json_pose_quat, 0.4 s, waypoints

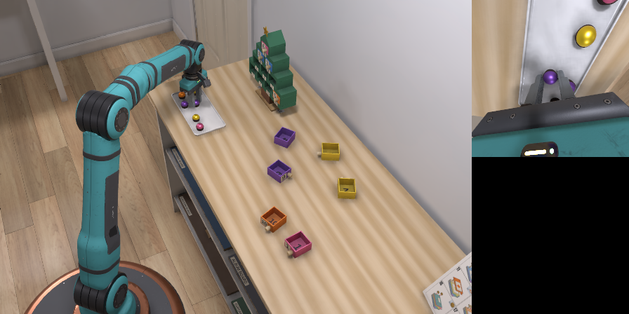R 741 339 25, 0 0 -100, -98 -20 0, 29. Base. Camera -168 -968 1322, 45 54 -71, 75 -67 -3
{"arm": {"position": [0.741, 0.339, 0.025], "rotation": [0.000, -0.774, 0.633, 0.002], "gripper": 0.029}, "base": [0.000, 0.000, 0.000]}

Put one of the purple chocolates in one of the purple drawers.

{"arm": {"position": [0.739, 0.307, 0.053], "rotation": [-0.001, -0.703, 0.711, 0.002], "gripper": 0.026}}
